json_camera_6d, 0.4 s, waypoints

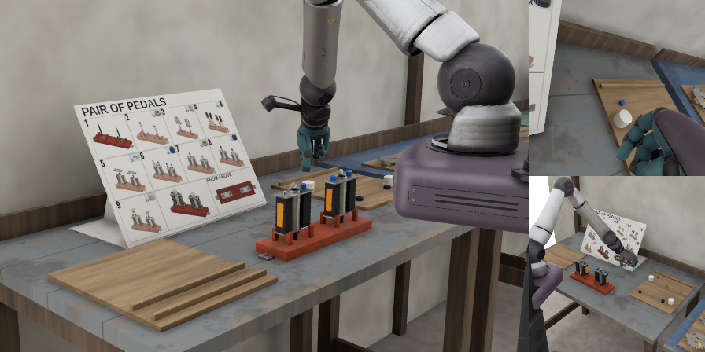R 93 -10 1598, -1 97 24, 0 -24 97, 11, tips 18 28 106, 17 65 108, 6 44 74, -10 40 66, -21 39 59. Base. Camera 1261, 1 -97 -24
{"arm": {"position": [0.093, -0.010, 1.598], "rotation": [-1.000, -0.013, -0.001, 0.002, -0.239, 0.971], "gripper": 0.011, "thumb": [0.018, 0.028, 0.106], "index": [0.017, 0.065, 0.108], "middle": [0.006, 0.044, 0.074], "ring": [-0.010, 0.040, 0.066], "little": [-0.021, 0.039, 0.059]}, "base": [0.000, 0.000, 0.000]}

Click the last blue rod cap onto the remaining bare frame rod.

{"arm": {"position": [0.099, -0.012, 1.740], "rotation": [-0.876, -0.125, 0.465, 0.481, -0.201, 0.853], "gripper": 0.011, "thumb": [0.018, 0.028, 0.106], "index": [0.017, 0.065, 0.108], "middle": [0.006, 0.044, 0.073], "ring": [-0.010, 0.040, 0.066], "little": [-0.022, 0.039, 0.059]}, "base": [0.000, 0.000, 0.000]}
